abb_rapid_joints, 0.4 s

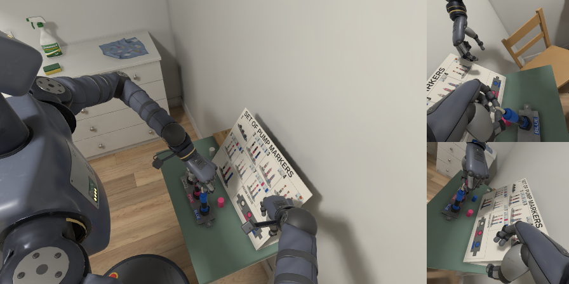R joints 76 52 -93 99 97 -44 -31, 519 -157 203, 0 0 -100, 34 94 0, 45, tips 15 16 124, 23 77 125, 6 77 125, -10 40 66, -22 40 60. L joints 50 47 -81 122 45 -46 18, 404 53 153, 3 -7 -100, -50 86 -7, 0, tips 18 -35 106, 19 -54 108, 6 -45 63, -10 -42 56, -22 -42 51. Torso joints 823. Camera 243 -423 929, 26 63 -73, 91 -41 -3
T_ROB_R: MoveAbsJ [75.5,52.0,-92.5,99.0,97.2,-44.1,-31.2], vmax, fine, tool0;
T_ROB_R: g_MoveTo 45.5;
T_ROB_R: Set_thumb [14.9,16.3,124.2];
T_ROB_R: Set_index [23.5,76.7,125.3];
T_ROB_R: Set_middle [6.4,76.8,125.4];
T_ROB_R: Set_ring [-9.6,40.4,65.5];
T_ROB_R: Set_little [-21.6,39.5,59.5];
T_ROB_L: MoveAbsJ [50.0,47.5,-81.2,121.6,44.6,-46.0,18.4], vmax, fine, tool0;
T_ROB_L: g_MoveTo 0.0;
T_ROB_L: Set_thumb [17.6,-35.4,105.8];
T_ROB_L: Set_index [18.9,-53.7,107.6];
T_ROB_L: Set_middle [6.5,-44.7,62.9];
T_ROB_L: Set_ring [-9.9,-42.1,55.9];
T_ROB_L: Set_little [-21.9,-42.1,50.5];
Set_torso [822.7];

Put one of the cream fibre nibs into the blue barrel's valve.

T_ROB_R: Set_thumb [15.0,16.4,124.3];
T_ROB_R: Set_index [23.9,76.5,125.3];
T_ROB_R: Set_middle [6.4,76.7,125.3];
T_ROB_R: Set_ring [-9.6,40.4,65.2];
T_ROB_R: Set_little [-21.2,39.5,58.9];
T_ROB_L: MoveAbsJ [49.5,47.3,-81.4,120.7,44.8,-45.1,17.8], vmax, fine, tool0;
T_ROB_L: Set_thumb [18.6,-42.4,102.5];
T_ROB_L: Set_index [19.8,-48.7,104.6];
T_ROB_L: Set_middle [6.5,-44.8,62.8];
T_ROB_L: Set_ring [-10.0,-41.9,56.2];
T_ROB_L: Set_little [-21.4,-41.7,50.8];
